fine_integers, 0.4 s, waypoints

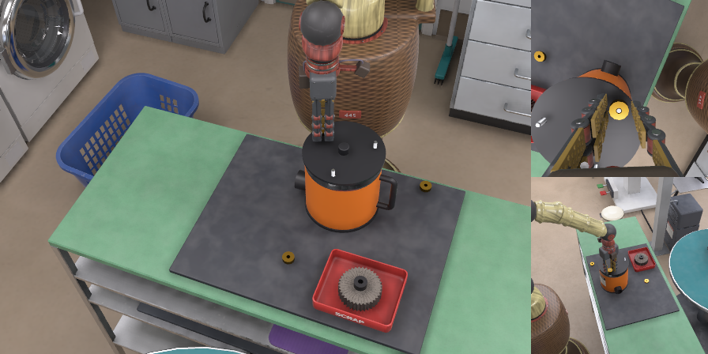R 490 -62 1080, 0 0 -100, -100 -8 0, 35. Base. Camera 1472 -16 2124, -62 -12 -78, -10 99 -7
48980,-6170,107969,-23075,21308,33,3474,0,0,0

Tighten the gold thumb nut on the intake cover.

49038,-6188,107947,-30037,9025,-26,3476,1,1,0
